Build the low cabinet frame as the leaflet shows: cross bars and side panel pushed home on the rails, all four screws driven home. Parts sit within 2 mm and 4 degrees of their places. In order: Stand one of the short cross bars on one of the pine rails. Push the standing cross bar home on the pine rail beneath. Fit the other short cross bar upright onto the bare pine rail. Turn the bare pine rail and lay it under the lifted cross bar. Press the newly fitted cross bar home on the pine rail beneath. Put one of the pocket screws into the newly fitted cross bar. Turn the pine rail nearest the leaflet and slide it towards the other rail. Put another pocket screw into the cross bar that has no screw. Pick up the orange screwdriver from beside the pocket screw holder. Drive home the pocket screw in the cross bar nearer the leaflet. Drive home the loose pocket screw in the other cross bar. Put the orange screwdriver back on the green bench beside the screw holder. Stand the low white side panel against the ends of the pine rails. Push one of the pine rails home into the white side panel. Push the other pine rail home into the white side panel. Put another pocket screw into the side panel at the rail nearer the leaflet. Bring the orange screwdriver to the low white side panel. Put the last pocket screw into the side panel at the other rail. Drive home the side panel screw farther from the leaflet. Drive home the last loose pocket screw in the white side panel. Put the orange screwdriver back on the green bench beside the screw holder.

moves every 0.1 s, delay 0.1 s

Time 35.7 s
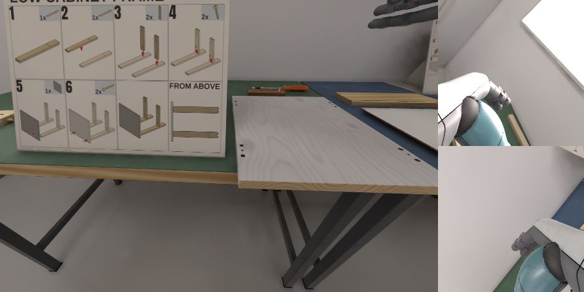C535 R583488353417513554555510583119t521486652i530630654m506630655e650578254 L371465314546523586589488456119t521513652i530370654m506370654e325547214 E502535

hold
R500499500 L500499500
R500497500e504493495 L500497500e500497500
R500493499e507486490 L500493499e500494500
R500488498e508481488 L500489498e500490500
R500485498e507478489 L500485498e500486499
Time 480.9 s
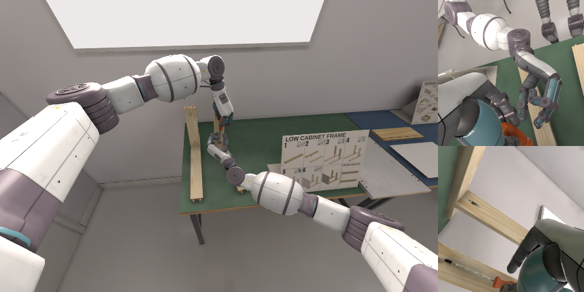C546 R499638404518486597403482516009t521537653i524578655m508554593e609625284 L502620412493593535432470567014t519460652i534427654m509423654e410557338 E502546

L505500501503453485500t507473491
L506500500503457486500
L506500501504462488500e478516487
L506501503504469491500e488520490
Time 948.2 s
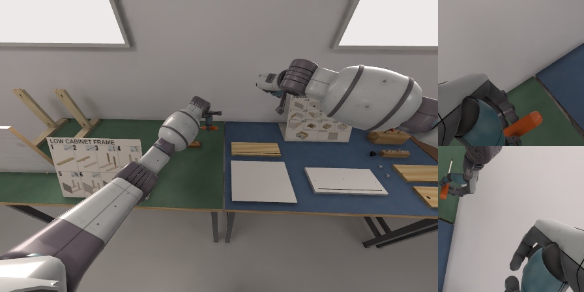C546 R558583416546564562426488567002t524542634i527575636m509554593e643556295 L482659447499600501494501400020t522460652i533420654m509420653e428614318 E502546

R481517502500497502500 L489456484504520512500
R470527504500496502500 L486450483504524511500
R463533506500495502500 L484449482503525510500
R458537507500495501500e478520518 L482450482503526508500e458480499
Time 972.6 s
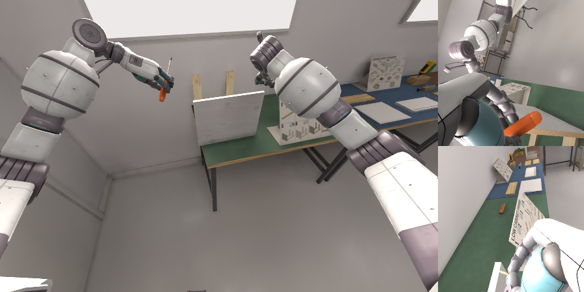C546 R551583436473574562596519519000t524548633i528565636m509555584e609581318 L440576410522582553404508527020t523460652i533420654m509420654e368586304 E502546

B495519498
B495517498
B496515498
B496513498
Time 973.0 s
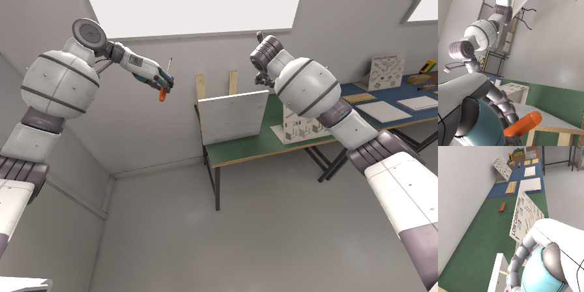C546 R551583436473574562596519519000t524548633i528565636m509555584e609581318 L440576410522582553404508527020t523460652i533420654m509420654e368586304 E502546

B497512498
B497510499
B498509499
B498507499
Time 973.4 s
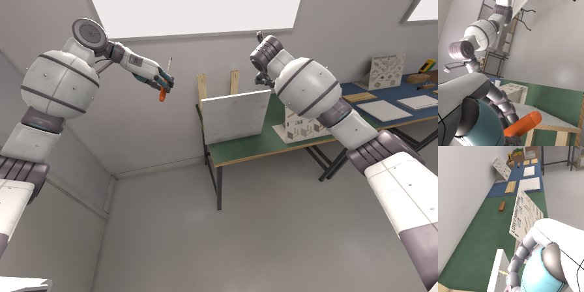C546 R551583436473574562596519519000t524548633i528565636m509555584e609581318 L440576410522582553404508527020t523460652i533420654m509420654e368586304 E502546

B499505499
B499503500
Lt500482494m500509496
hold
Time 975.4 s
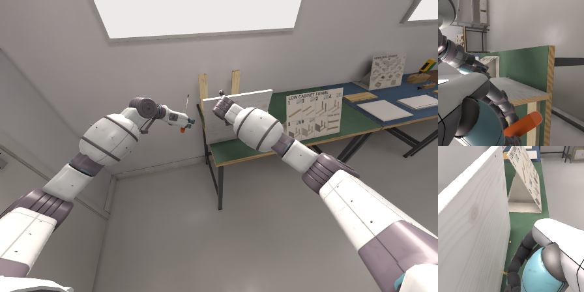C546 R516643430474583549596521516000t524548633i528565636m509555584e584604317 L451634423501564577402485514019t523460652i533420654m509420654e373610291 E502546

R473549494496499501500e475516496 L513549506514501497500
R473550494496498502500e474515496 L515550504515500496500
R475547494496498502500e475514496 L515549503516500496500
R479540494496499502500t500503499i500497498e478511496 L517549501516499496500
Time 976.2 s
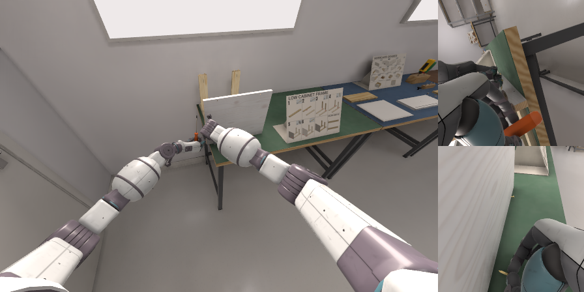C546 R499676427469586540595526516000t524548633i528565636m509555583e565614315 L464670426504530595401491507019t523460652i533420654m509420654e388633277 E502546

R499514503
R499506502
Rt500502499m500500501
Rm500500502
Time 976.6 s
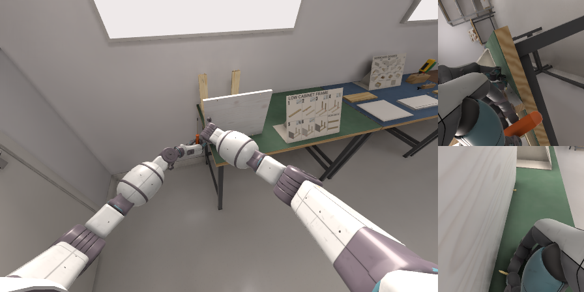C546 R499681428469586540595527516000t524548633i528565636m509555582e562615314 L465672426503526596401492506019t523460652i533420654m509420654e392637274 E502546

hold
hold
hold
R499501502501498500500
R498503503503497501500
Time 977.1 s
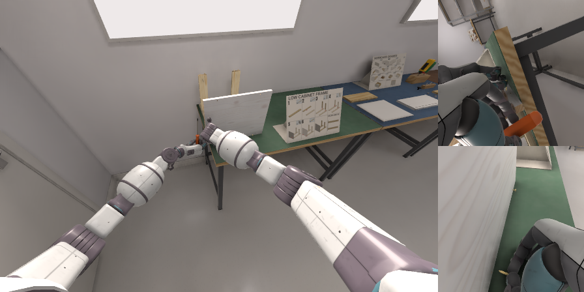C546 R499681428469586540595527516000t524548633i528565636m509555584e562615314 L465673426503526596401492506019t523460652i533420654m509420654e392637274 E502546

R499504502
R500503500
R500502500
R500503500
hold
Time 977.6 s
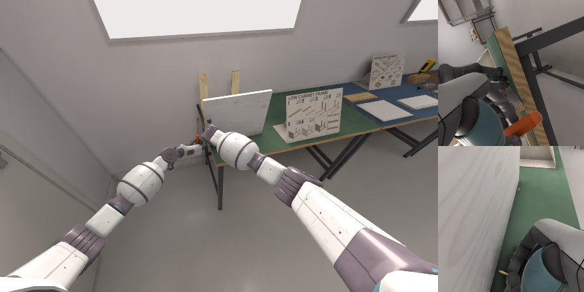C546 R498682429467585541594527519000t524548633i528565636m509555584e563616314 L465673426503526596401492506019t523460652i533420654m509420654e392637275 E502546

hold
R500503500500500498500t500503498
R499502500501500495500m500500499
R499502500502500493500i500497498m500500498
R499501500502500493500m500500497
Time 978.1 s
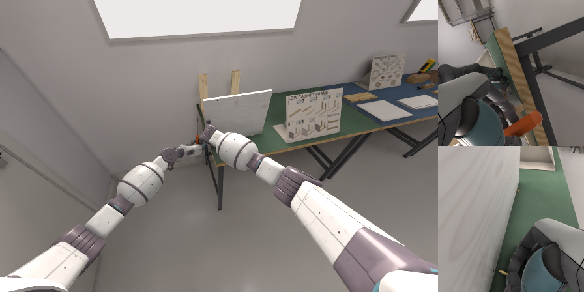C546 R498682429470586542595523520000t524548633i528565635m509555584e561615314 L465673426503526596401492506019t523460652i533420654m509420654e392637274 E502546

R499501500502500494500
R499501500502500494500t501504499
hold
hold
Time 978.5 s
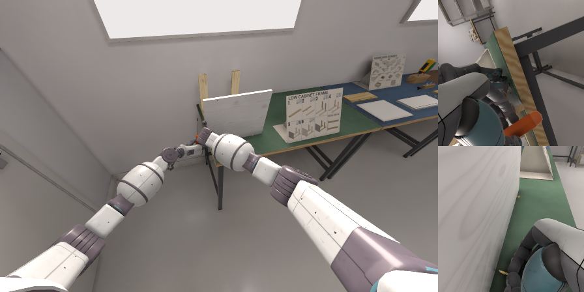C546 R498682429478587544597514520000t524548633i528565635m509555581e559615315 L465673426503526596401492506019t523460652i533420654m509420654e392637274 E502546

R500499500 L491500499500503500500
R500498500499500499500 L481500497500506500500i500507498
R500497500495500494500e491491508 L471500495500508500500
R498497501491499490500t500502499i500498499m500500501 L470500494500509500500
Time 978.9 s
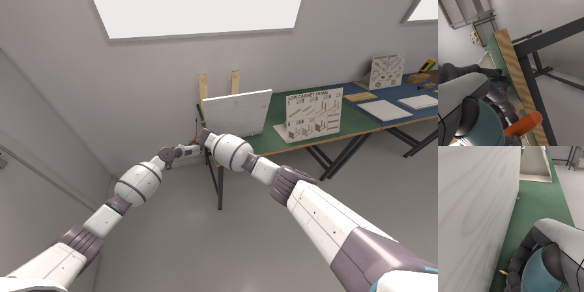C546 R498682429480587544597513520000t524548633i528565636m509555581e558615315 L462673425507527596401491510019t523460652i533420654m509420654e390637273 E502546

R497498502489499488500m500500502 L471500495500509500500
R498500504488499488500m500500503 L476499497500508500500
R498501504490499489500e463479511 L485500498500505500500
R499500504493500492500t501503499i501497498m500500501e470480509
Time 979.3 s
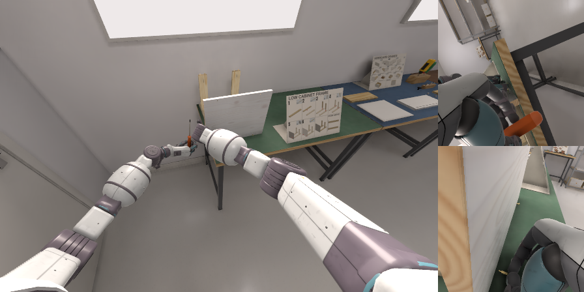C546 R498681429492594532598501520000t524548633i528565636m509555583e548608320 L451672423518527595403492521019t523460652i534420654m509420654e388636271 E502546

R500499503496500495500m500500499e482487506
Ri501496498m500500498
Ri500497499
Rt500502499i500498499m500500501
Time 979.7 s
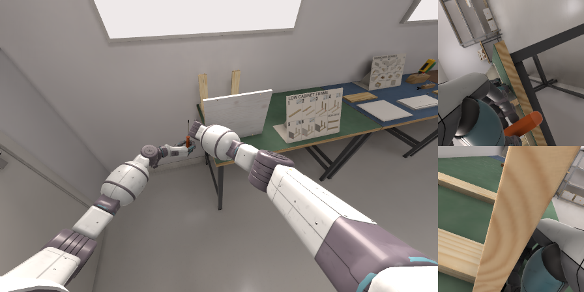C546 R498682430500597525598495521000t525548633i528565636m509555583e539603322 L450673423520527594403492523019t523460652i534420654m509420654e388636271 E502546

hold
Rm500500502
R500499500
Re503495503 L500499500
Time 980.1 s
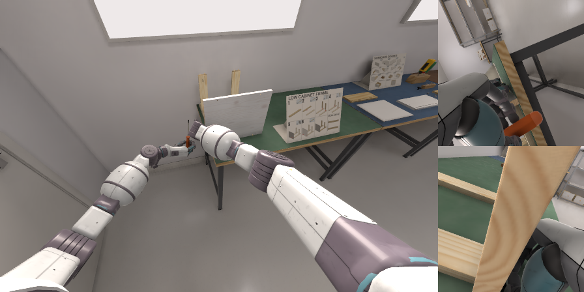C546 R498682430500597525598495521000t525548633i528565636m509555584e540603322 L450673423520527594403492523019t523460652i534420654m509420654e387636271 E502546

R501499501
R500500502e500492504
R499500502e497492504
R499499504e496492504
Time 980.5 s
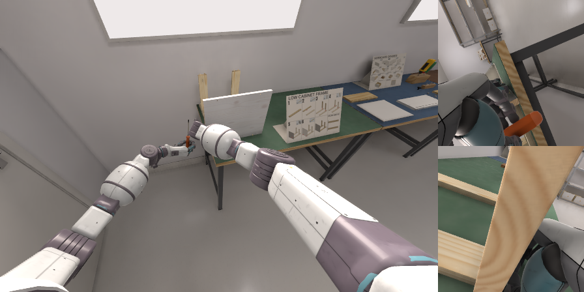C546 R498682430500597525598494521000t525548633i528565636m509555584e540601323 L450672423520527594403492523019t523460652i534420654m509420654e387636271 E502546

R499499504e496493503
Re497495502
hold
hold
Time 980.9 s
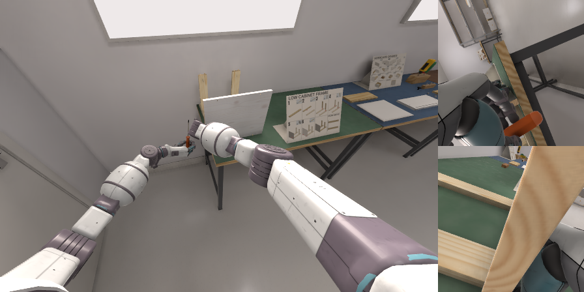C546 R498681431500597525598494521000t525548633i528565636m509555584e539599325 L450673423520527594403492523019t523460652i534420654m509420654e387636271 E502546

hold
hold
hold
R499500502
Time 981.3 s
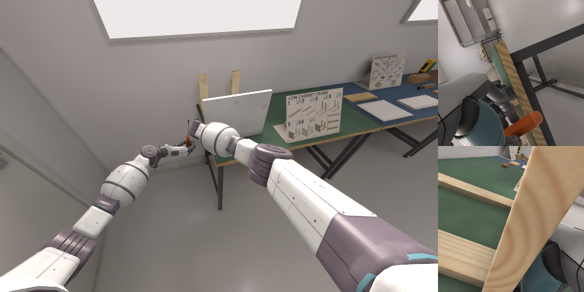C546 R498681432500597525598495521000t525548633i528565636m509555584e538598325 L450672423520527594403492523019t523460652i534420654m509420654e387636271 E502546

R499500503
R498499503
R499499503
hold
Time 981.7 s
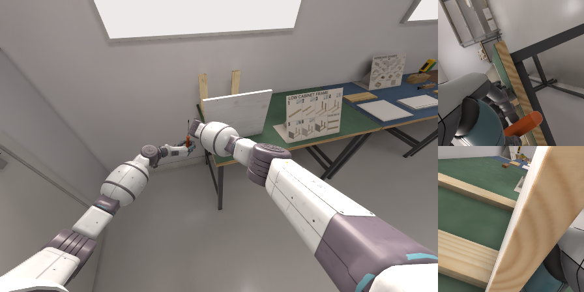C546 R498681433500597525598495521000t525548633i528565636m509555584e537598325 L450672423520526594403492523019t523460652i534420654m509420654e387636271 E502546

hold
hold
hold
hold
Rt500501500i500499500
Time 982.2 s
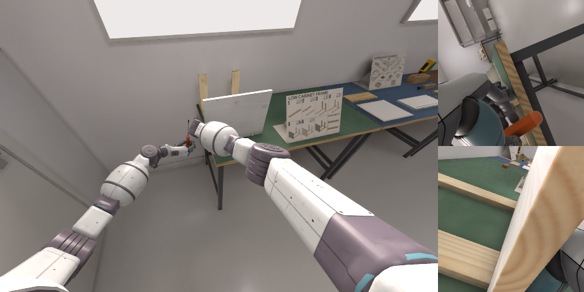C546 R498681433500597525598495521000t525548633i528566636m509555584e536598325 L450672423520526594403492523019t523460652i534420654m509420654e387636271 E502546

Rt500499500i500501500
Lt501481494
Rt500498500i500502500
Rt500495500i499506500m500500504
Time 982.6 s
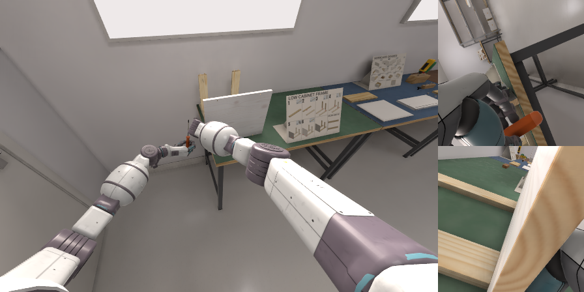C546 R498681433500597525598495521000t524547633i528567636m509555584e536598325 L450672423520526594403492523019t523460652i534420654m509420654e387636271 E502546

Rt500492500i499509500m500500506
Rt500492500i499509499m500500506
Rt500496500m500500504
Rm500500503
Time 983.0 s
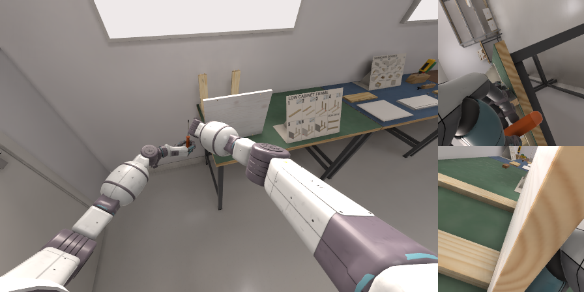C546 R498681433500597525598495521005t524540633i527576635m509555590e536598325 L450672423520527594403492523019t523460652i534420654m509420654e387636271 E502546

hold
hold
R500499500
R500496499
R501494497501500501500
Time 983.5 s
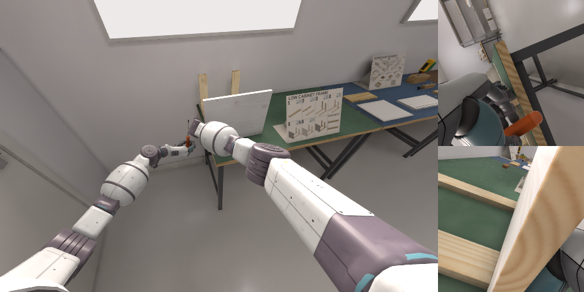C546 R498681433500597525598494521006t524539633i527577635m509554593e536598325 L450672423520527594403492523019t523460652i534420654m509420654e387636271 E502546

R501494493506500502500
R501496488511501503500
R500498484514503504500
R499500484513505504500
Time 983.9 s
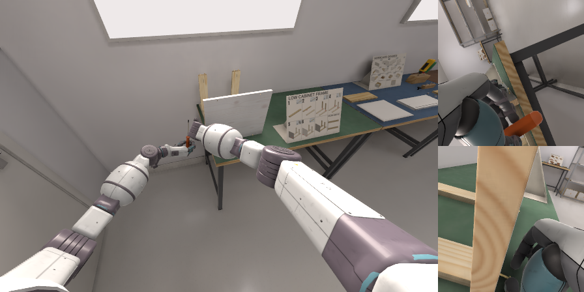C546 R498678430498594535598495520006t524539633i526577635m509555593e545600325 L450673423520527594403492523019t523460652i534420654m509420654e387636271 E502546

R498501489509504502500
hold
hold
hold
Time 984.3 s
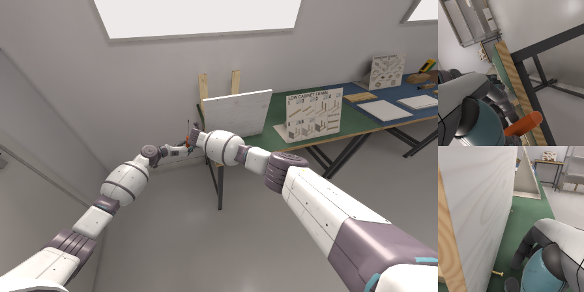C546 R497678427497589545599496515006t524539633i526577635m509555593e552605322 L450672423520526594403492523019t523460652i534420654m509420654e388636272 E502546

hold
hold
R494505501499500504500
R489509502498500507500
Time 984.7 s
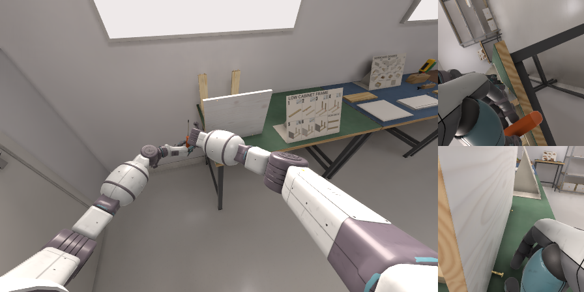C546 R497678427497590544599496515006t524539633i526577635m509555593e551605322 L450672423520526594403492523019t523460652i534420654m509420654e387636271 E502546

R491510502498500506500e494500500
R496507502
R499503503
R498502503
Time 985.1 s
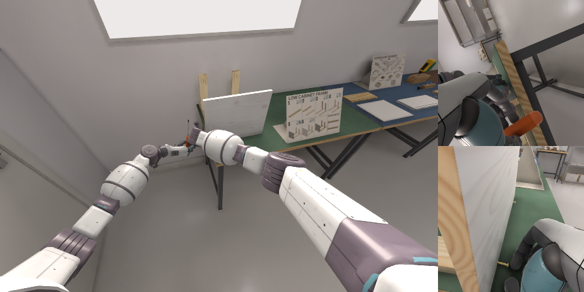C546 R494682428491590542599503515006t524539633i526577635m509555593e549605322 L450672423520526594403492523019t523460652i534420654m509420654e388636271 E502546

R499499505
R499499505
R500500505
R500500504
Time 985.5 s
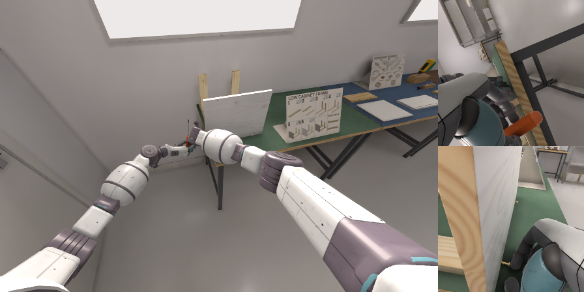C546 R493682430491590542599503515006t524539633i526577635m509555593e547604322 L450672423520526594403492523019t523460652i534420654m509420654e388636272 E502546

R499499503
R499499502
hold
hold
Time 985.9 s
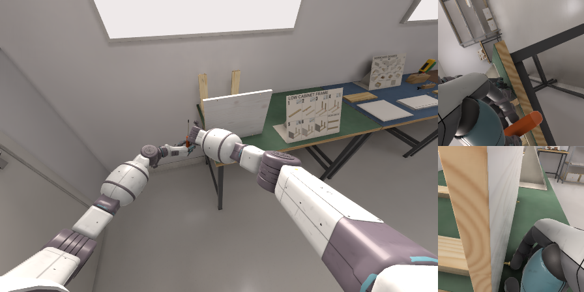C546 R493682431491590542599503515006t524539633i526577635m509555593e546604323 L450673423520527594403492523019t523460652i534420654m509420654e387636272 E502546

hold
R500500501
R499500502
hold
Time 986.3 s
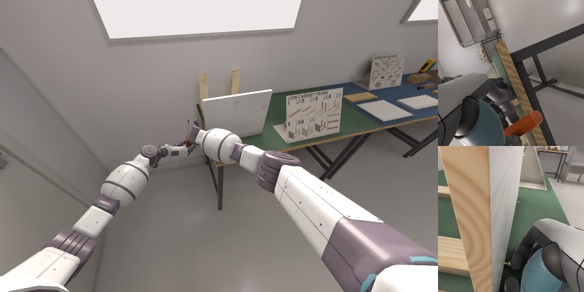C546 R493682431491590542599503515006t524539633i526577635m509555593e545604323 L450673423520527594403492523019t523460652i534420654m509420654e387636272 E502546

hold
hold
Lt502481493
hold
